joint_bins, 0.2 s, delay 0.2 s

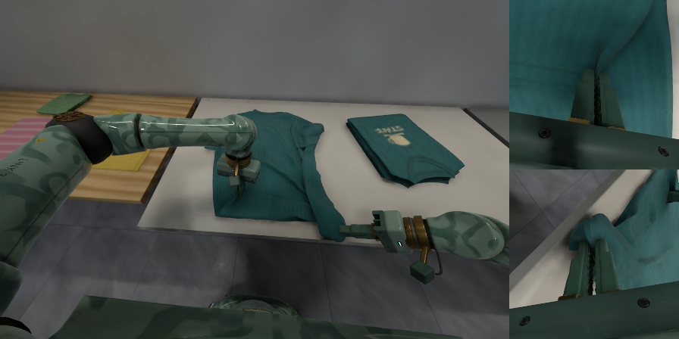R joints 71 88 -98 133 -78 29 -158, 333 -217 43, 19 74 -65, 17 63 76, 5. L joints 89 23 -96 97 119 -104 96, 443 78 24, -15 4 -99, 19 98 1, 3. Torso joints 279. Base. Camera 166 6 487, 62 5 -78, 8 -100 0

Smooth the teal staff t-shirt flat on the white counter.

131 131 133 130 130 136 128 14 134 132 128 140 126 128 135 0 128 128 128 128
